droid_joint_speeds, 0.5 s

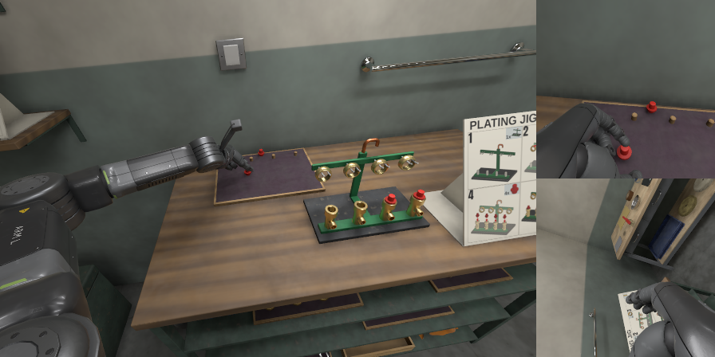R joints 29 135 26 131 -100 56 13, 409 -257 1339, 91 40 10, 40 -81 -43, 96, tips 15 -12 123, 21 106 124, 4 106 125, -13 107 122, -28 104 102. L joints 79 76 -78 99 42 -51 114, 594 462 897, 55 -32 -77, -50 -87 0, 19, tips 15 -23 124, 15 -71 125, 6 -44 74, -10 -40 66, -22 -39 59. Torso joints 217. Base. Head 33 32. Camera 125 49 1316, 64 46 -61, 54 -84 -6

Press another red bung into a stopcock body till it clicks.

[0.00, 0.00, 0.00, 0.00, 0.00, 0.00, 0.00, 0.00, 0.000, 0.000, 0.000, 0.000, 0.000, 0.000, 0.000, 0.000, 0.000, 0.000, 0.000, 0.000, 0.000, 0.000, 0.000, -0.04, -0.02, 0.00, -0.14, 0.03, 0.11, -0.07, 0.81, 0.000, 0.000, 0.000, 0.000, 0.000, 0.000, 0.000, 0.000, 0.000, 0.000, 0.000, 0.000, 0.000, 0.000, 0.000, 0.000, 0.000, 0.000, 0.000, 0.00, 0.00]
